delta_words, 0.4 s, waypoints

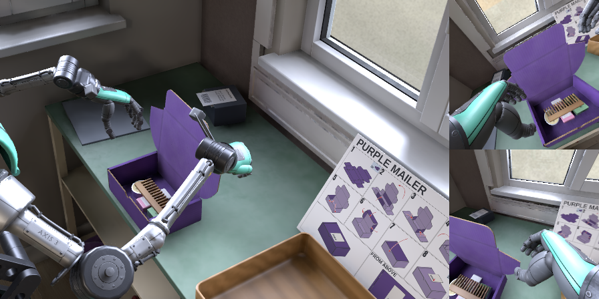R 34 906 1079, -32 84 44, 82 1 57, 36, tips 15 21 124, 21 72 125, 4 72 125, -13 73 122, -28 75 109. L -219 941 1253, 17 97 -15, -84 7 -54, 58, tips 15 -10 124, 21 -83 125, 4 -84 125, -12 -84 121, -27 -88 109. Base. Camera 1141, 3 62 78, 100 -5 0

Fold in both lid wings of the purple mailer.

R right 0 tipaway 0 open 1t500500500i500500500m500500500r500500500l500500500 L right 13 up 32 away 81 tipnear 12 tipright 5 open 1t500500500i500500500m500500500r500500500l500502500 B500500500
